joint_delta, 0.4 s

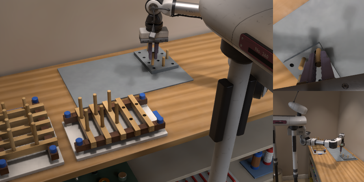R joints 43 93 -86 100 -87 93 -108, 756 58 94, 1 0 -100, 27 96 0, 11. Torso joints 654. Base. Camera -469 652 855, 76 -32 -57, -39 -92 0

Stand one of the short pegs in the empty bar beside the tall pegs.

R464519523616532512655489 T499 B500500500
